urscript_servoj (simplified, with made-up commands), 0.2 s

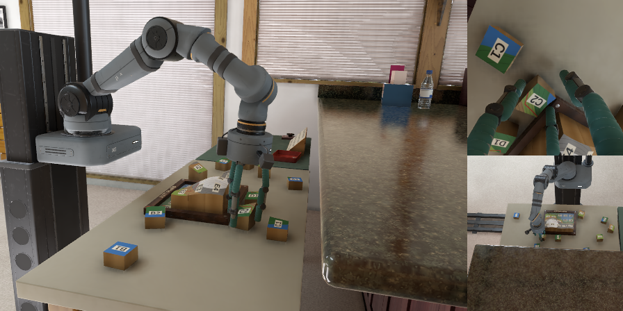R joints 56 -48 50 73 -20 72 164, 581 -185 35, -7 2 -100, -20 -98 0, 66. Torso joints 677. Base. Camera 726 -951 361, -21 95 -23, 97 22 4
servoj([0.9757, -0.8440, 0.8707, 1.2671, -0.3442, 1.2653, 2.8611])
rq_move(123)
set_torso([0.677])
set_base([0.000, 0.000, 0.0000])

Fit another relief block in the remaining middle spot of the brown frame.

servoj([0.9743, -0.8429, 0.8762, 1.2662, -0.3428, 1.2604, 2.8631])
rq_move(203)
